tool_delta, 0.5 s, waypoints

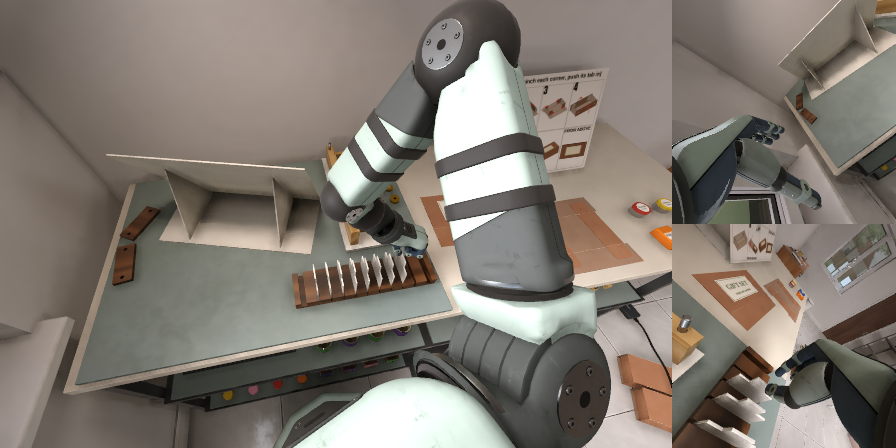R 154 544 330, 6 100 1, 100 -6 6, 6, tips 13 26 104, 13 53 105, 6 36 62, -8 34 55. L -467 321 39, 0 100 -1, 29 -1 -96, 81, tips 13 10 103, 18 -89 104, 3 -89 105, -11 -90 102. Base. Head -31 53. Camera 672, 0 80 60, 100 0 0

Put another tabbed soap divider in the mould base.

R499499527501499501501t500500500i500500500m500500500r500500500 L500500500 B500500500 E500500
